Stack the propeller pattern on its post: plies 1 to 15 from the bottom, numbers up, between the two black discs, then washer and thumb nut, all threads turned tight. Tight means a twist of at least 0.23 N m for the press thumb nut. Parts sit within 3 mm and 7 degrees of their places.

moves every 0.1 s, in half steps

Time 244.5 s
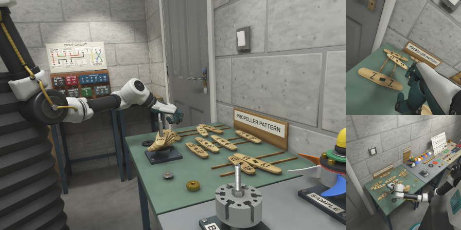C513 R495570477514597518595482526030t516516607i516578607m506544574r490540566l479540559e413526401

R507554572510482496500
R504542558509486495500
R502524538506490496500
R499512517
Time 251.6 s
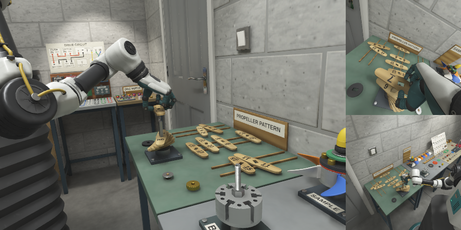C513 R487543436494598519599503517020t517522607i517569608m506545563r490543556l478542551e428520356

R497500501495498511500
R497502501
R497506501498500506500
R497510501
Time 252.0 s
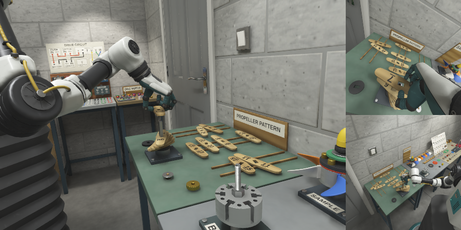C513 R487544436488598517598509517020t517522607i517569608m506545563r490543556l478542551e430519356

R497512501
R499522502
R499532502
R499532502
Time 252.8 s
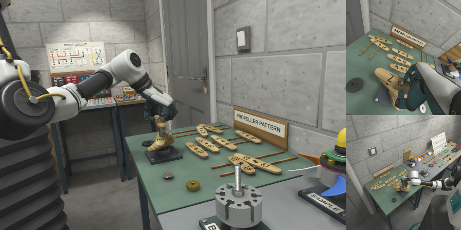C513 R487553436488598517598509518020t517523607i517569608m506545563r490543556l478542551e426521357

R497546501t499505497i501493498
R497552501t499504497i501494498
R497550501
R497536501t499505498i501492498
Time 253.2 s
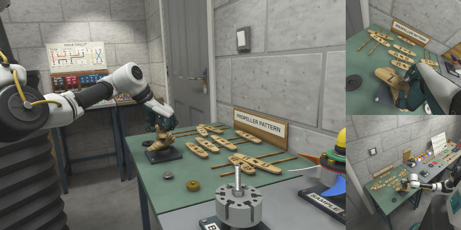C513 R487563436488598517598509518019t517523606i517570608m506545563r490543556l478542551e421523358

R497518501t500503499i501495499
Rt500501500i500498500
Rt500499500i500501500
Rt500496500i500503499
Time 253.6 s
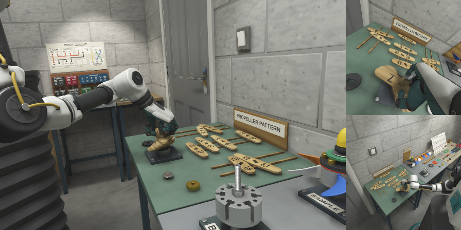C513 R487565436488598517598509517020t517523607i517570609m506545563r490543556l478542551e420523359

R497496501t499494500i499505499
Ri499507499m500499505r500500503l500498504
R499496502i499504500m500498507r500499503l500499503
Rm500498508r500498507l501498506
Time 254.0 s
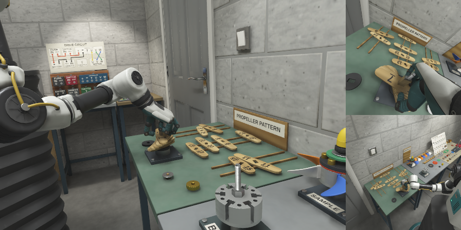C513 R487565436488598517598509517028t516517607i516577608m506544565r490543557l478541553e420523359

R500486500m500500506r500499503l501500503
R502470494m500501504l500500503
R504444491499496497500r500500502l500500502
R505420489497494497500
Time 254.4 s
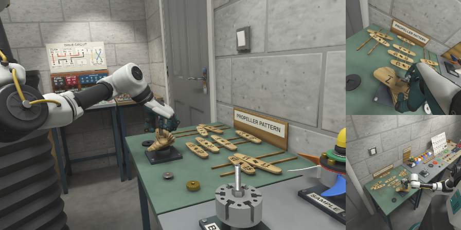C513 R488560435488598517598509518028t516517607i516577608m506544573r490541562l478540557e423522356

R502404496493492495500m500500501
R497398507493494495500r500500502l501500501
R493408517493496497500
R493424517r500500502
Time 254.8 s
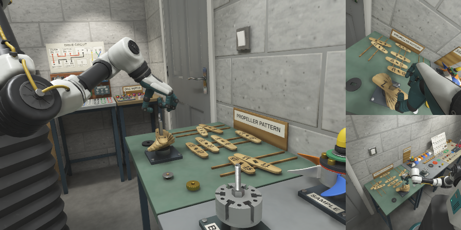C513 R488542434491599513597506522028t516517607i516577608m506544574r490541565l479540559e431519356

R493450512r500499501
Rr500499501
hold
R499498502
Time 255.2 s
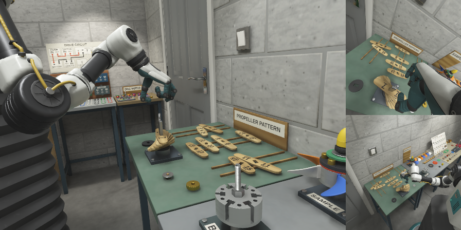C513 R487536436491599511597507522028t516517607i516577608m506544574r490540566l479540559e433519359

hold
hold
Rt501498504i500503505m500500504
Rt503491512i501512514m499503522
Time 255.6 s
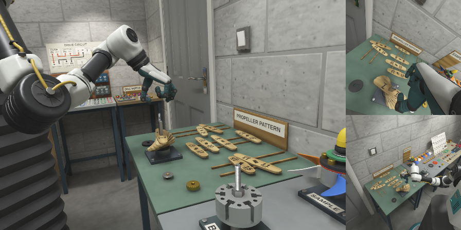C513 R487536436491599511597507522029t516516608i516578609m506543575r490540566l479540559e434519359

Rt501482516i503522516m499525542
Rt497477512i505522510m500549544
Rt498481505i506515502m501557527
Rt499489500i505506499m501536508
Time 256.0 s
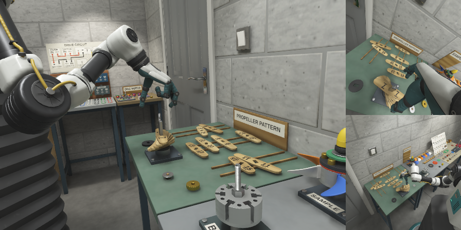C513 R487536436491599512597507522088t516493624i521604625m505587625r490540566l479540559e434519359

Rt500495499m501519500
hold
hold
hold
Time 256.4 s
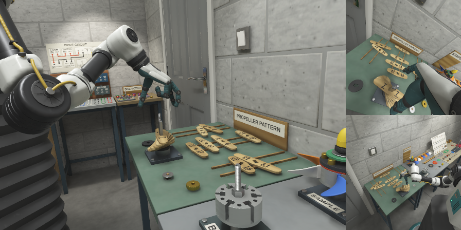C513 R487536436491599511597507522096t516488623i523602625m506606625r490540566l479540559e434519359

B506499500
B517496499
B530492498
B539490498
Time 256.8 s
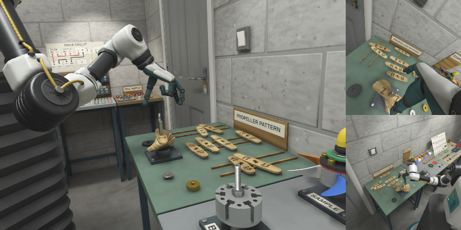C513 R493535440491599512597506521096t516488623i523602625m506606625r490540566l479540559e438519363

B543489498
B542490498
R492494499501500498500 B536491498
B526494498
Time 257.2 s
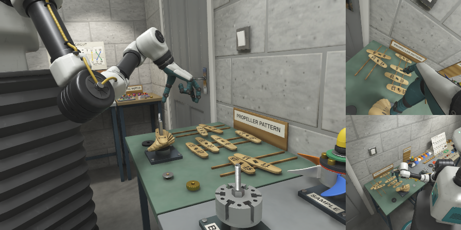C513 R506537452491599511598507521096t516488623i523602625m506606625r490540566l479540559e450519375

B514497499
hold
hold
hold
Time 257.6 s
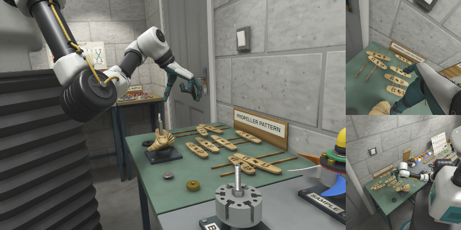C513 R507536453491599512598506521096t516488623i523602625m506606625r490540566l479540559e452519376

hold
hold
hold
hold
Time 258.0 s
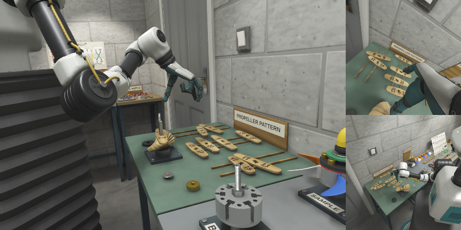C513 R507536454491599512598506521096t516488623i523602625m506606625r490540566l479540559e453519377

hold
hold
R504504502t499507501i501495500m500492500
R514514502t499512501i501490500m500487500
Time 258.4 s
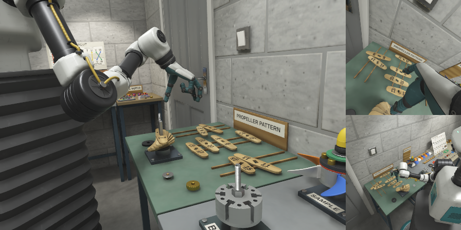C513 R508537453491599512598506521093t515492624i524598627m506602625r490540566l479540559e453519377

R529528503498498499500t500515501m500487500
R538538503496498498500t500513500m500487500
R545546506497496497500t500513500i500493499m500488500
R548548505497496497500t500513500i500489500m500488500
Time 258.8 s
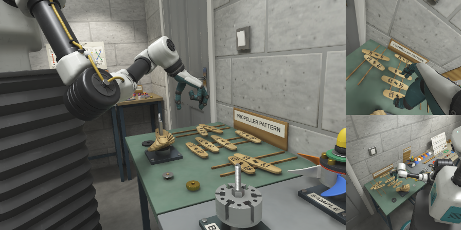C513 R516545454492599510597506523063t515509624i524588626m506585625r490540566l479540559e454518377

R550550506495496496500t500506500i500489500m500495500
R548550505494494493500t500504500i500496500m500495500
R547552507494494493500t500503500i500495500
R547552507494494493500i500498500
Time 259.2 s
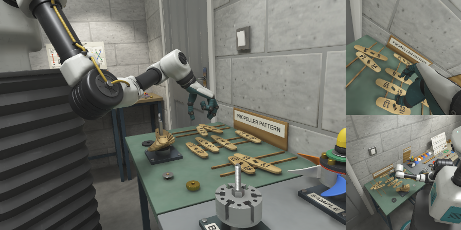C513 R525555455495600506596504526049t515515624i524579626m506578625r490540566l479540559e455519381

R546552509494494493500i500497500
R546552509494494493500t500507499i499496499m500496499r500500499
R547552507495496496500t500501500i500499500m500499500r499500500
R547550507497496497500t500499500
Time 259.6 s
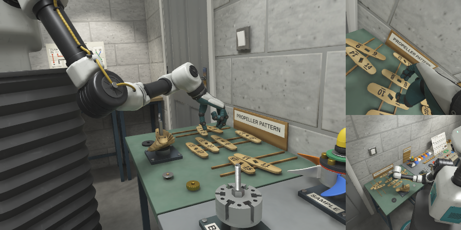C513 R535566456497600502596502529043t515519624i524577625m506576625r490540566l479540559e456520388

R543548505497498497500r500500501
R539544505498498495500
R531534504498498495500
R520524504
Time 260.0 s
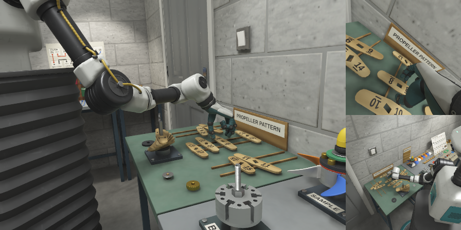C513 R543574457500600500595500531046t515517624i524578626m506577625r490540566l479540559e458520396

R510510502
R504504502
hold
hold
R498496499
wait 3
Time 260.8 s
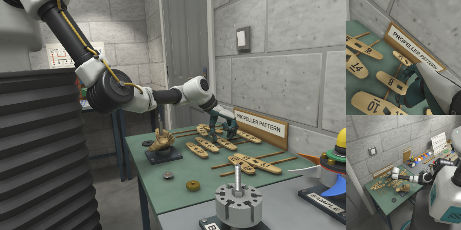C513 R544576457500600500595500531046t515517624i524578626m506577625r490540566l479540559e459519397

hold
R498496499
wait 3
R498502499498498499500
R499506497
R499512497
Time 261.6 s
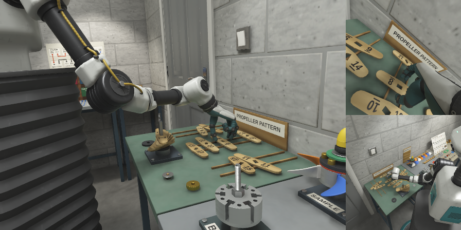C513 R544576457500600500595500532046t515517624i524578626m506577625r490540566l479540559e459519397

R498512499
R497510501
R497504501t500505500i500495500m500495500
R498502499
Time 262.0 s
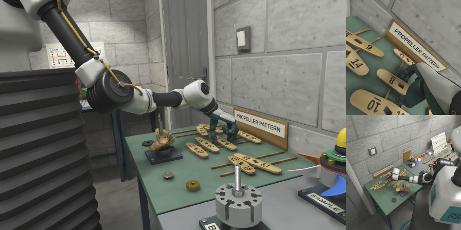C513 R544579456500600500595500532046t515517624i524577626m506577625r490540566l479540559e458520398

Rt500505500i500494500
Rt500504500i500494500m500495500
R497498501t500504500i500494500
Rt500499500i500499500m500499500
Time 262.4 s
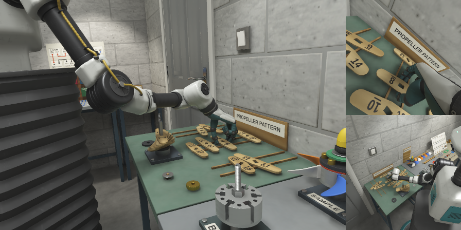C513 R544579456500600500595500532035t515521625i524570626m506570625r490540566l479540559e458520398

Rt501507499i499497499m500499499r500500499
Rt501514497i499494498m500496498r500500497l500500498
Rt502519496i499491498m500493498
R496494498r500500497l500500497
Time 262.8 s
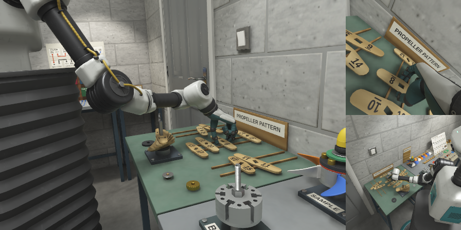C513 R544580456500600500595500532033t515522624i524570625m506570625r490540564l479540558e458520398

R486478496i499490498m499492498r500500497
R475458492r500500497l501501498
R455436488r500500497l501501498
R436424482
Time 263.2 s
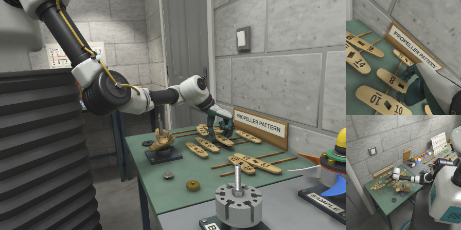C513 R540573455501600500595500532032t515523624i524570626m506570625r490540561l479540555e457520392

R423418481m500493498r500500497l500500498
R419418481499498502500
R418420483t501517496r500501498l500500498
R416422482499498502500
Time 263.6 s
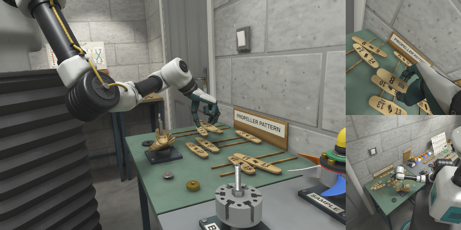C513 R525558451500600500595500533032t515523624i524570626m506570625r491540558l479541553e453519379

R416426482
R413428481r499501499l500501499
R410432477
R408440472499502502500
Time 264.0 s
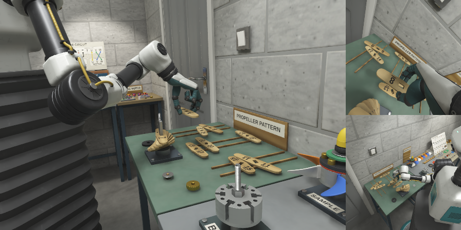C513 R509544447500600500594500533032t515523624i524570626m506570625r490541557l478541552e448518371

R404454466r500501499
R406470461
R420494464
R441508471
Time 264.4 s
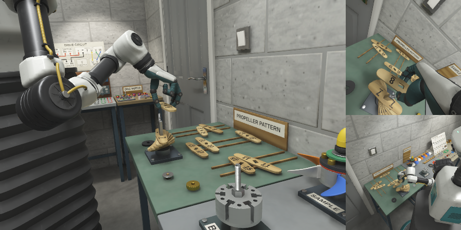C513 R493538440500600500595500532032t515523624i524570626m506570625r490542556l478542551e434520365

R467512486
R486506496
hold
hold
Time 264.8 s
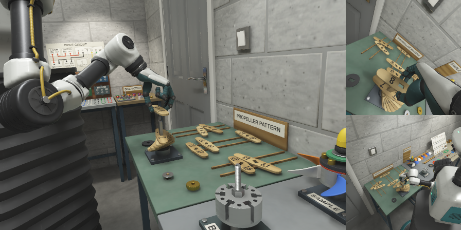C513 R487540437500600500595500532032t515523624i524570626m506570625r490542556l478542551e427520364

hold
hold
hold
hold
R498500506
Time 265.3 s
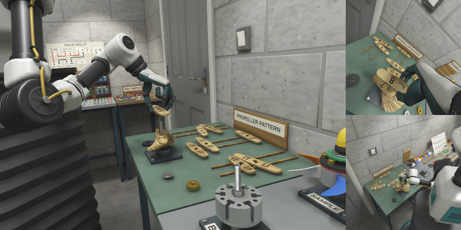C513 R487540437500600500595500532032t515523624i524570626m506570625r490542556l478542551e427521364

R500500506
R500500506
hold
hold
hold
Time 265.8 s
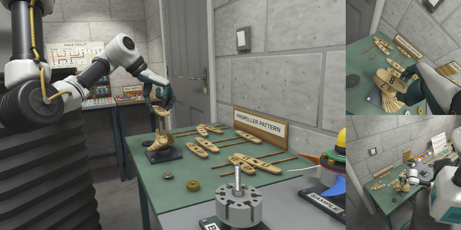C513 R487540437500600500595500532032t515523624i524570626m506570625r490542556l478542551e426521365

R497504501502498496500
R497510501502498494500
R496514500502498494500
R497514503
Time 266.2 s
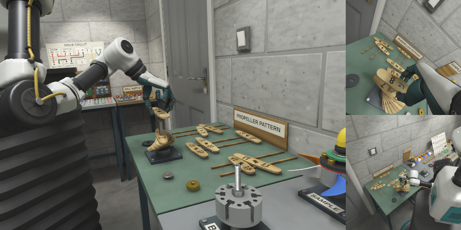C513 R487543437503600501594497533032t515523624i524570626m506570625r490542556l478542551e423520364

R498522504
R500532504
R498532504
R498524504
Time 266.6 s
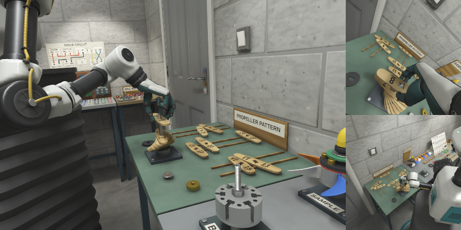C513 R487548437503600501594497533032t515523624i524570626m506570625r490542556l478542551e420520363

R498518504
R499520502
R499530502
R498538504
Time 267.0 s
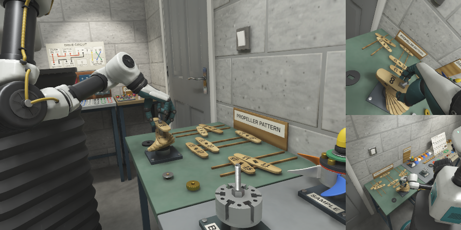C513 R487554437503600501594497533032t515523624i524570626m506570625r490542556l478542551e418520363

R498546504
R498544504
R499530502
R499514502t501513497i499492498m500494498r500501500
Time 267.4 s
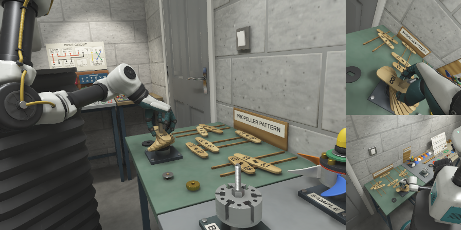C513 R487561437503600501594497533032t515523624i524570626m506570625r490542556l478542551e415521364

Rt500504499i500497499m500498499
Rt500499500i500501500m500501500r500499500
Rt500497500i500503500m500503500r500499500
Rt500495500i500505500m500505500
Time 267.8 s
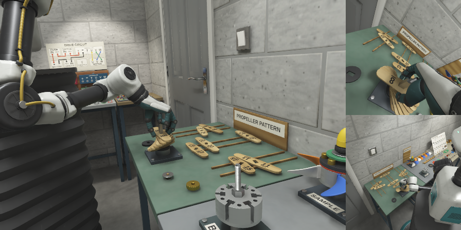C513 R487561437503600501594497533037t515520624i524572626m506572625r490541556l478542551e415521364

Rt500494500i500507500m500507500r500500503l500499501
Rt500496500i500505500m500504500r500499504l500498505
Rt500499500r500499507l500499504
R498486504l500499503
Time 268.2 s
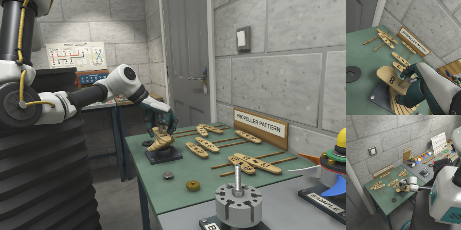C513 R487561437503600501594497533047t515516624i524578626m506577625r490540561l478540555e415521364

R498466504r500500504l500500502
R499440508500502500500i500499500
R501418513502502501500r500500502l501500502
R505422524502506501500
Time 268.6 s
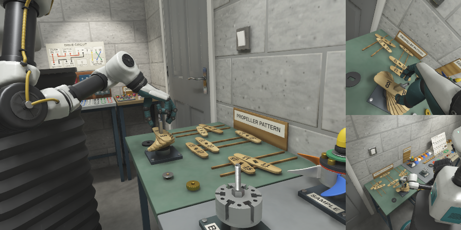C513 R487549438503600502595497532046t515516624i524577626m506577625r490540565l478540557e418521365

R511446535504512502500l500500502
R521484552505518504500
R535518567507518505500l500500501
R547540574507514503500
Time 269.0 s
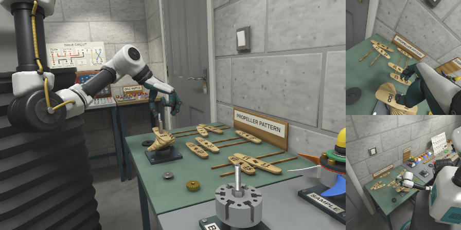C513 R492548449500600506598498522046t515516624i524577626m506577625r490540566l478540559e420526379

R556550573507506503500l501499501
R554548564508502501500
R545542549
R527530529
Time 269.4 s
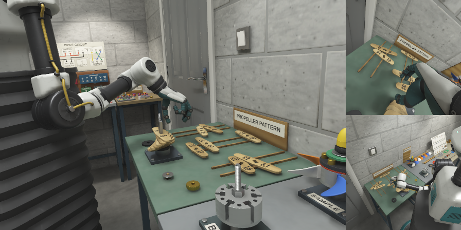C513 R502557460499600510598499520046t515516624i524577626m506577625r490540566l479539560e427528389

R511514515502500501500
hold
R497496501
hold
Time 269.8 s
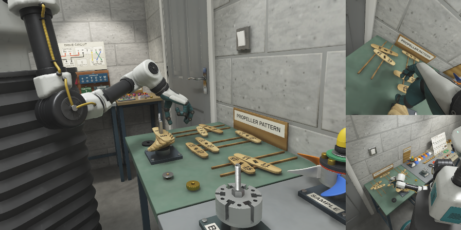C513 R503559461499599510598499520046t515516624i524577626m506577625r490540566l479539560e429528391

hold
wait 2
R498498499
hold
hold
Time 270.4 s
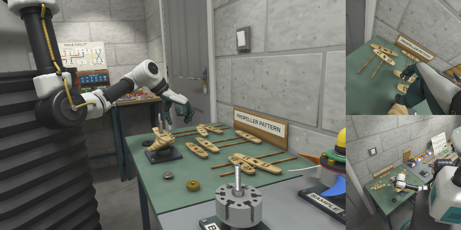C513 R503559461499599510598499520046t515516624i524577626m506577625r490540566l479539560e429528390

hold
B501500500
B507503501
B518507501
